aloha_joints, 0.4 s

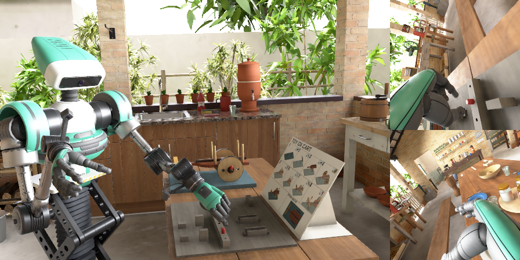R joints 16 7 9 137 -12 -75 86, 523 -327 351, 91 23 -34, 27 -96 8, 96, tips 15 -12 123, 21 106 124, 4 106 125, -13 107 122, -28 104 102. L joints 43 12 -42 82 -1 -67 2, 636 92 83, 30 43 -85, -86 50 -5, 10, tips 15 -29 124, 15 -65 126, 6 -44 74, -10 -40 66, -21 -39 60. Torso joints 286. Base. Camera 1150 -837 603, -54 82 -19, 84 54 -4
[0.755, 0.213, -0.726, 1.433, -0.009, -1.177, 0.033, 0.10, 0.015, -0.029, 0.124, 0.015, -0.065, 0.126, 0.006, -0.044, 0.074, -0.010, -0.040, 0.066, -0.021, -0.039, 0.060, 0.286, 0.128, 0.162, 2.393, -0.210, -1.305, 1.493, 1.00, 0.015, -0.012, 0.123, 0.021, 0.106, 0.124, 0.004, 0.106, 0.125, -0.013, 0.107, 0.122, -0.028, 0.104, 0.102, 0.286, 0.000, 0.000, 0.000]

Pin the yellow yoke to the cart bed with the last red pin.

[0.735, 0.213, -0.731, 1.411, -0.024, -1.139, 0.046, 0.11, 0.015, -0.029, 0.124, 0.015, -0.065, 0.126, 0.006, -0.044, 0.073, -0.010, -0.040, 0.066, -0.021, -0.039, 0.060, 0.285, 0.128, 0.162, 2.393, -0.210, -1.305, 1.493, 1.00, 0.015, -0.012, 0.123, 0.021, 0.106, 0.124, 0.004, 0.106, 0.125, -0.013, 0.107, 0.122, -0.028, 0.104, 0.102, 0.286, 0.000, 0.000, 0.000]
